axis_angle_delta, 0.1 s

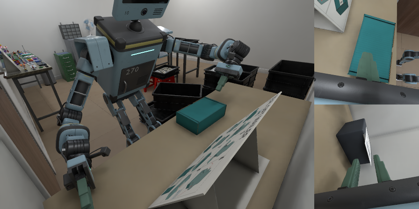R 604 -571 75, 97 -25 -7, 7 0 100, 30. L 596 99 159, -3 -67 -74, -100 5 0, 0. Base. Camera 886 -575 478, -64 59 -50, 70 71 -5

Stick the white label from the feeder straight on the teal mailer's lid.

right position: 0.7 -0.1 0.0
left position: 0.0 0.0 0.0
base: 0.0 0.0 0.0
